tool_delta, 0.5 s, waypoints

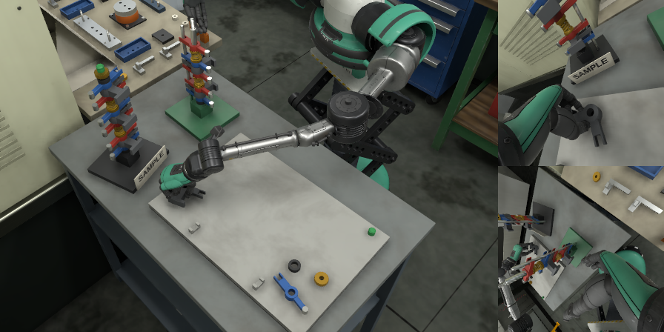R -141 833 1261, 51 17 -84, -42 90 -8, 96, tips 15 -12 123, 21 106 124, 4 106 125, -13 107 122, -28 104 102. L -188 1037 759, 1 100 0, 96 -1 -27, 8, tips 15 -30 124, 16 -62 125, 7 -45 63, -10 -42 57, -22 -42 51. Base. Camera 1079, -1 77 63, 100 1 0

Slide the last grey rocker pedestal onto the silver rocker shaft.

R500499500500500500500t500500500r500500500l500500500 L549539470500500457492t503478493i503521492m500500500r499499499l501501501 B500500500
